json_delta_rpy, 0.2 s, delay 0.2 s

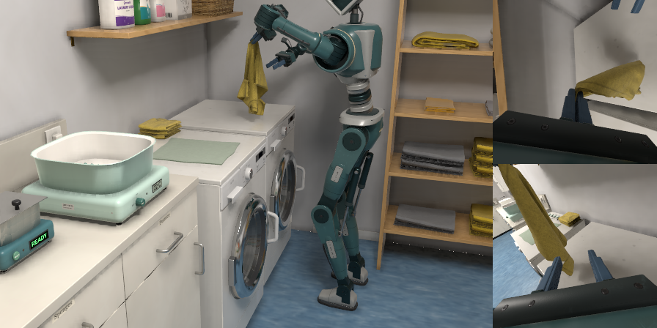R 497 -169 257, 48 79 -39, 85 -52 -1, 50. L 503 41 408, 73 -20 -65, -62 17 -76, 3. Base. Camera -646 2468 703, 42 -85 -32, -90 -44 0

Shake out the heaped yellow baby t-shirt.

{"right": {"position": {"x": -1.6, "y": 0.9, "z": -1.6}, "rotation": {"roll": 0.1, "pitch": -0.2, "yaw": -0.3}}, "left": {"position": {"x": 0.6, "y": -1.0, "z": 0.0}, "rotation": {"roll": -0.9, "pitch": 1.3, "yaw": 1.8}, "grip": 0.00}}
